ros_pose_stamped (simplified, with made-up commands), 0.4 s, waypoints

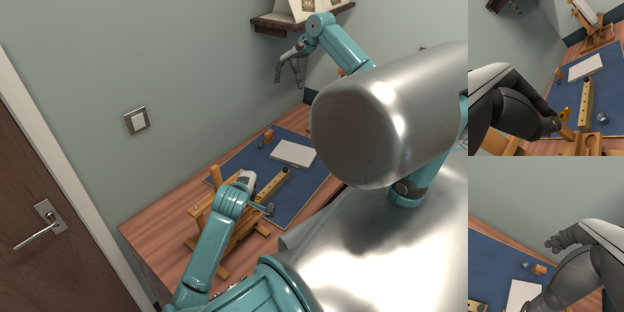R 642 -340 1253, -13 10 -99, 99 7 -12, 96, tips 15 -12 123, 23 104 125, 6 106 125. L 402 -13 1076, 18 -29 -94, -73 60 -32, 0, tips 16 -38 124, 17 -50 125, 6 -45 63. Base. Camera -64 301 1696, 67 -38 -64, -53 -85 -6
right_pose: {position: {x: 0.6422, y: -0.3399, z: 1.2530}, orientation: {x: -0.680, y: -0.728, z: 0.007, w: 0.081}}
right_gripper: {position: 0.0960}
right_thumb: {thumb_x: 0.0153, thumb_y: -0.0121, thumb_z: 0.1231}
right_index: {index_x: 0.0235, index_y: 0.1044, index_z: 0.1248}
right_middle: {middle_x: 0.0061, middle_y: 0.1061, middle_z: 0.1254}
left_pose: {position: {x: 0.4017, y: -0.0132, z: 1.0758}, orientation: {x: -0.414, y: 0.894, z: -0.171, w: 0.021}}
left_gripper: {position: 0.0000}
left_thumb: {thumb_x: 0.0156, thumb_y: -0.0377, thumb_z: 0.1244}
left_index: {index_x: 0.0168, index_y: -0.0504, index_z: 0.1252}
left_middle: {middle_x: 0.0060, middle_y: -0.0445, middle_z: 0.0630}
base: {forward: 0.0000, left: 0.0000, turn_left: 0.000}

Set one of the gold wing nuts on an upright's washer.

right_pose: {position: {x: 0.6420, y: -0.3408, z: 1.2530}, orientation: {x: -0.680, y: -0.728, z: 0.007, w: 0.081}}
right_thumb: {thumb_x: 0.0152, thumb_y: -0.0121, thumb_z: 0.1233}
right_index: {index_x: 0.0237, index_y: 0.1056, index_z: 0.1245}
right_middle: {middle_x: 0.0059, middle_y: 0.1066, middle_z: 0.1257}
left_pose: {position: {x: 0.4015, y: -0.0139, z: 1.0760}, orientation: {x: -0.414, y: 0.894, z: -0.170, w: 0.021}}
left_thumb: {thumb_x: 0.0175, thumb_y: -0.0490, thumb_z: 0.1206}
left_index: {index_x: 0.0179, index_y: -0.0461, index_z: 0.1231}
left_middle: {middle_x: 0.0060, middle_y: -0.0446, middle_z: 0.0630}
base: {forward: 0.0099, left: 0.0449, turn_left: -0.026}
